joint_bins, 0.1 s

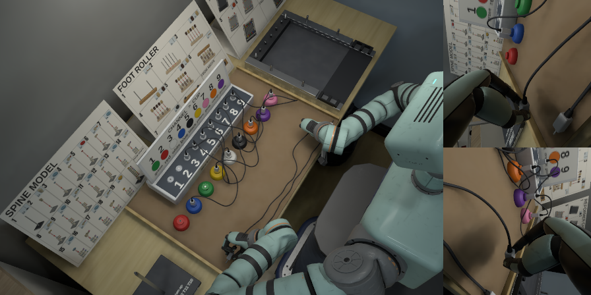R joints 20 38 -55 131 46 -150 110, 336 -218 61, -2 -52 -85, 100 -6 2, 2, tips 13 28 104, 13 49 105, 5 37 59. L joints 60 59 -101 135 59 -133 142, 334 273 58, 2 52 -85, -100 -3 -5, 1, tips 12 -29 104, 13 -49 105, 6 -37 58. Torso joints 277. Base. Camera 161 461 1273, 29 -34 -90, -83 -56 -5

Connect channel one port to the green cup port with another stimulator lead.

134 118 134 126 132 132 129 0 128 128 128 128 128 128 128 128 128 135 135 134 127 123 152 119 0 128 128 128 128 128 128 128 128 128 127 128 128 128
